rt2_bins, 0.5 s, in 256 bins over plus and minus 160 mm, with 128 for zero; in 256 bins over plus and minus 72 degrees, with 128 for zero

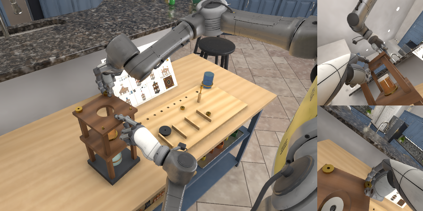R 715 6 321, -1 1 -100, 96 -29 -1, 14, tips 16 36 134, 26 67 135, 6 64 134, -11 44 65. L 569 90 251, 87 6 -49, -49 -4 -87, 0, tips 27 -85 102, 31 -119 131, 5 -44 70, -11 -40 63. Base. Camera 186 463 836, 42 -64 -65, -83 -56 2

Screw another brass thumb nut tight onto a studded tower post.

0 128 129 127 128 128 97 209 127 110 134 130 140 132 128 137 131 128 128 130 128 129 128 128 128 128 255 128 128 128 128 128 128 128 128 128 128 128 128 128 128 128
